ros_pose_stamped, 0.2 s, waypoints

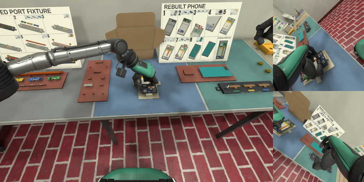R 433 -358 291, -1 0 -100, 98 17 -1, 24, tips 17 20 106, 16 73 108, 6 44 74, -10 40 66, -21 39 59. L 496 -38 60, 0 0 -100, 0 100 0, 12, tips 17 -27 107, 18 -65 108, 7 -44 68, -10 -41 61, -21 -40 55. Base. Head 0 45. Camera 139 0 495, 60 0 -80, 0 -100 0
right_pose: {position: {x: 0.4335, y: -0.3578, z: 0.2906}, orientation: {x: -0.643, y: -0.766, z: 0.002, w: 0.004}}
right_gripper: {position: 0.0236}
right_thumb: {thumb_x: 0.0170, thumb_y: 0.0198, thumb_z: 0.1063}
right_index: {index_x: 0.0164, index_y: 0.0734, index_z: 0.1077}
right_middle: {middle_x: 0.0062, middle_y: 0.0435, middle_z: 0.0742}
right_ring: {ring_x: -0.0098, ring_y: 0.0401, ring_z: 0.0659}
right_little: {little_x: -0.0211, little_y: 0.0390, little_z: 0.0593}
left_pose: {position: {x: 0.4959, y: -0.0381, z: 0.0603}, orientation: {x: -0.001, y: 1.000, z: 0.002, w: 0.001}}
left_gripper: {position: 0.0120}
left_thumb: {thumb_x: 0.0174, thumb_y: -0.0272, thumb_z: 0.1066}
left_index: {index_x: 0.0177, index_y: -0.0647, index_z: 0.1085}
left_middle: {middle_x: 0.0065, middle_y: -0.0437, middle_z: 0.0680}
left_ring: {ring_x: -0.0096, ring_y: -0.0411, ring_z: 0.0611}
left_little: {little_x: -0.0215, little_y: -0.0398, little_z: 0.0547}
base: {forward: 0.0000, left: 0.0000, turn_left: 0.000}
head: {pan: 0.000, tilt: 0.785}

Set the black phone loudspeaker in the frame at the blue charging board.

right_pose: {position: {x: 0.4338, y: -0.3576, z: 0.2906}, orientation: {x: -0.649, y: -0.761, z: 0.002, w: 0.005}}
right_gripper: {position: 0.0242}
right_thumb: {thumb_x: 0.0170, thumb_y: 0.0199, thumb_z: 0.1063}
right_index: {index_x: 0.0165, index_y: 0.0739, index_z: 0.1077}
right_middle: {middle_x: 0.0062, middle_y: 0.0436, middle_z: 0.0734}
right_ring: {ring_x: -0.0099, ring_y: 0.0400, ring_z: 0.0656}
right_little: {little_x: -0.0208, little_y: 0.0390, little_z: 0.0593}
left_pose: {position: {x: 0.4954, y: -0.0373, z: 0.0421}, orientation: {x: -0.001, y: 1.000, z: 0.001, w: 0.001}}
left_gripper: {position: 0.0086}
left_thumb: {thumb_x: 0.0168, thumb_y: -0.0291, thumb_z: 0.1050}
left_index: {index_x: 0.0176, index_y: -0.0609, index_z: 0.1070}
left_middle: {middle_x: 0.0065, middle_y: -0.0437, middle_z: 0.0679}
left_ring: {ring_x: -0.0097, ring_y: -0.0403, ring_z: 0.0617}
left_little: {little_x: -0.0210, little_y: -0.0398, little_z: 0.0555}
base: {forward: -0.0001, left: -0.0001, turn_left: 0.000}
head: {pan: 0.001, tilt: 0.783}
